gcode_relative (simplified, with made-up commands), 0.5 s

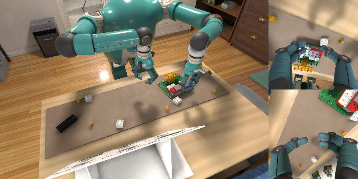R 452 -105 892, 1 0 -100, 83 55 1, 25, tips 0 -22 130, 12 20 131, -12 20 130. L 573 72 883, -1 0 -100, 23 -97 0, 41, tips 0 30 145, 12 -28 147, -12 -28 146. Base. Camera 1004 -380 1436, -67 26 -70, 41 91 -5

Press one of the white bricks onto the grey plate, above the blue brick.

T1 G91 G1 X-44.2 Y-117.3 Z-4.7 A0.3 B0.0 C18.8 S25.5
T2 G91 G1 X-0.4 Y-42.5 Z-37.1 A0.0 B0.0 C0.0 S40.2
